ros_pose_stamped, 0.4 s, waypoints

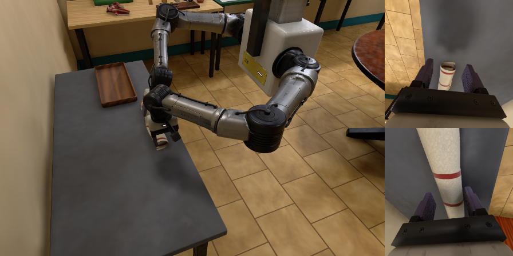R 562 4 46, 31 1 -95, -95 -1 -31, 62. L 558 236 105, -5 0 -100, 100 2 -5, 62. Camera 671 868 738, -24 -70 -68, -95 32 1
right_pose: {position: {x: 0.5621, y: 0.0041, z: 0.0464}, orientation: {x: -0.704, y: 0.692, z: -0.109, w: 0.114}}
right_gripper: {position: 0.0625}
left_pose: {position: {x: 0.5576, y: 0.2361, z: 0.1053}, orientation: {x: -0.701, y: -0.713, z: 0.019, w: 0.018}}
left_gripper: {position: 0.0622}

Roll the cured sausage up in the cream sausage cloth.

right_pose: {position: {x: 0.5681, y: 0.0355, z: 0.0264}, orientation: {x: -0.700, y: 0.688, z: -0.131, w: 0.137}}
left_pose: {position: {x: 0.5537, y: 0.2550, z: 0.1122}, orientation: {x: -0.702, y: -0.712, z: 0.000, w: 0.000}}
